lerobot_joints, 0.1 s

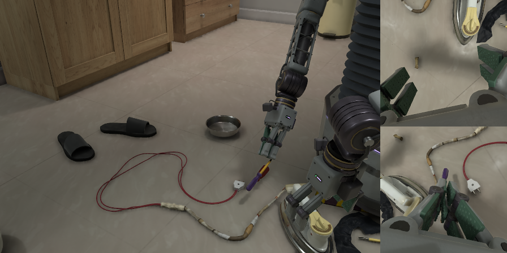R joints 0 35 -49 78 0 -16 74, 445 -198 151, 57 28 -77, -10 -91 -40, 4. L joints 42 19 -65 51 61 -63 -68, 600 135 245, -2 -18 -98, -100 8 0, 112. Torso joints 17. Camera 1084 489 756, -41 -77 -49, -88 48 -2
{"right_j1.pos": -0.5, "right_j2.pos": 34.6, "right_j3.pos": -48.5, "right_j4.pos": 78.4, "right_j5.pos": 0.5, "right_j6.pos": -16.3, "right_j7.pos": 73.5, "right_grip.pos": 3, "left_j1.pos": 42.4, "left_j2.pos": 18.6, "left_j3.pos": -65.5, "left_j4.pos": 51.4, "left_j5.pos": 60.6, "left_j6.pos": -63.1, "left_j7.pos": -68.1, "left_grip.pos": 100, "t1.pos": 16.8}

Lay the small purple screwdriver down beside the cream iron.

{"right_j1.pos": 1.1, "right_j2.pos": 33.9, "right_j3.pos": -50.6, "right_j4.pos": 76.4, "right_j5.pos": -3.6, "right_j6.pos": -15.3, "right_j7.pos": 69.3, "right_grip.pos": 0, "left_j1.pos": 42.4, "left_j2.pos": 18.6, "left_j3.pos": -65.5, "left_j4.pos": 51.4, "left_j5.pos": 60.7, "left_j6.pos": -63.1, "left_j7.pos": -68.1, "left_grip.pos": 100, "t1.pos": 16.8}
